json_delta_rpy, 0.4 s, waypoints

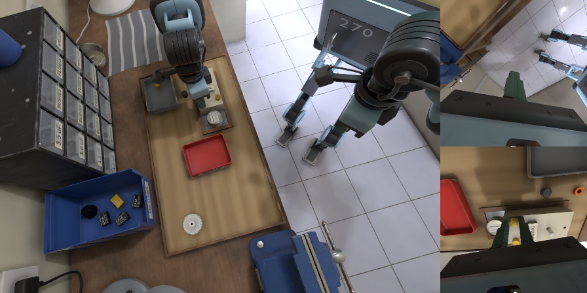R 504 -308 962, 1 0 -100, -49 -87 -1, 22. L 426 55 1086, 1 0 -100, -100 -4 -1, 0. Base. Camera 720 6 1532, -22 -28 -93, -61 79 -9

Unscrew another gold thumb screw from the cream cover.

{"right": {"position": {"x": -0.3, "y": -0.1, "z": -1.2}, "rotation": {"roll": 0.6, "pitch": 0.2, "yaw": -52.9}}, "left": {"position": {"x": 0.0, "y": 0.2, "z": -0.7}}, "base": {"forward": -0.3, "left": -0.3, "turn_left": 0.0}}
